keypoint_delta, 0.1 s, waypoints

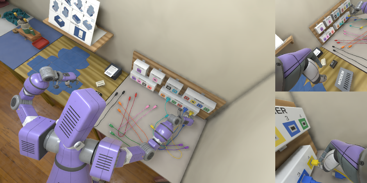R 538 1157 475, 43 62 66, 83 0 -55, 0, tips 12 38 124, 16 54 125, 7 45 63, -10 43 55. L -350 987 606, 1 100 0, -77 1 -64, 15, tips 15 -25 124, 15 -68 125, 6 -43 75, -10 -40 67. Base. Camera 1251, 9 86 50, 99 -10 0

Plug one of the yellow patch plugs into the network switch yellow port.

R502502506498499502498499503t506526488i505473486m500500500r500499501 L501500502497501496503501502t500501500i501500500m500500500r500499499 B500500500
